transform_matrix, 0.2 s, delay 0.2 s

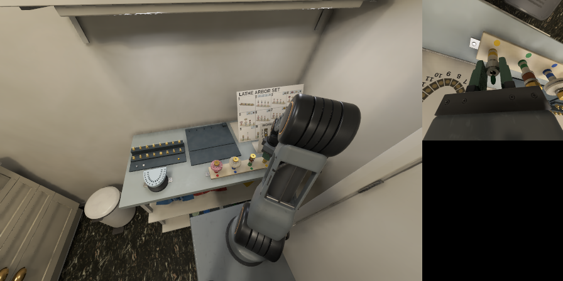R 357 -238 78, 0 -1 -100, -51 86 -1, 26. Base. Camera 16 147 664, 65 -16 -75, -24 -97 0
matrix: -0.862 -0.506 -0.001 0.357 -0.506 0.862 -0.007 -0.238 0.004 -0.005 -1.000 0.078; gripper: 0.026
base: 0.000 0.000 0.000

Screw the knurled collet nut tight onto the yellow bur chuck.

matrix: -0.866 -0.501 0.003 0.358 -0.501 0.866 -0.006 -0.236 0.001 -0.007 -1.000 0.078; gripper: 0.041
